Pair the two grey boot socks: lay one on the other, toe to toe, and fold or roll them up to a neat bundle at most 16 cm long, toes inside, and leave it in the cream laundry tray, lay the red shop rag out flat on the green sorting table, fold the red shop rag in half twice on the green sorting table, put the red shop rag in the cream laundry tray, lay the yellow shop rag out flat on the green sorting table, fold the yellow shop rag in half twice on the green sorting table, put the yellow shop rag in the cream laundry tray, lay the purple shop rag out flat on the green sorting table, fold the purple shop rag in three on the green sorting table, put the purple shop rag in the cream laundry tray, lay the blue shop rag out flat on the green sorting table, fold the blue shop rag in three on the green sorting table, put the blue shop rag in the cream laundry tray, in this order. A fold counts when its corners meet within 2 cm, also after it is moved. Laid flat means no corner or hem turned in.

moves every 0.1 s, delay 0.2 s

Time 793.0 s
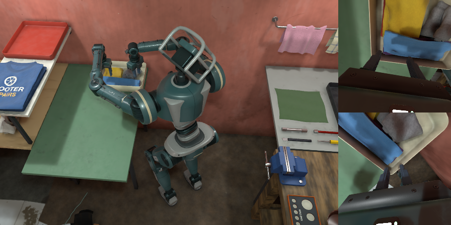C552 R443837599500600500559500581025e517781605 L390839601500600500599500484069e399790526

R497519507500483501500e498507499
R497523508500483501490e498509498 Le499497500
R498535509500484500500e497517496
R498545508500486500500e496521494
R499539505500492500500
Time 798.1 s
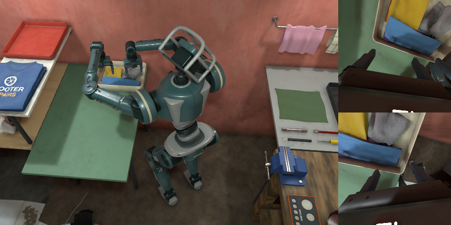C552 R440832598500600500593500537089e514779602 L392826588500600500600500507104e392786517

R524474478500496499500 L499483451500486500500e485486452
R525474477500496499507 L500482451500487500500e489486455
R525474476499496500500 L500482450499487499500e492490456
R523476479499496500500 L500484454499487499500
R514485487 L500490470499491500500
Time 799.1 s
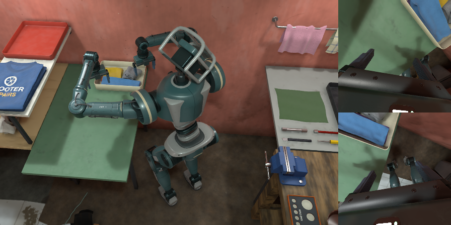C552 R459812581500600500589500546110e527768609 L393813552500600500592500540107e383780481

hold
hold
hold
hold
hold
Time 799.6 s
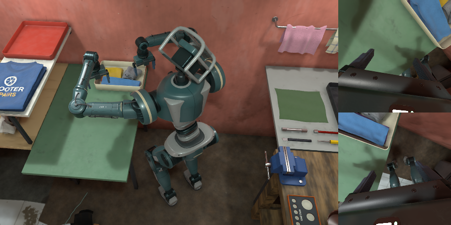C552 R459812581500600500589500546110e527768609 L393813552500600500592500540107e383780481

hold
hold
hold
hold
hold
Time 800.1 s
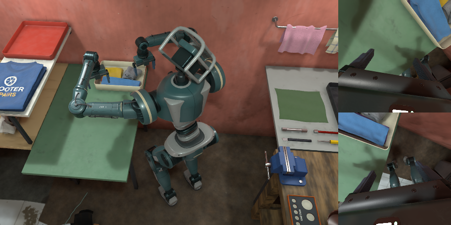C552 R459813581500600500589500546110e527768609 L393813552500600500592500540107e383780481

done
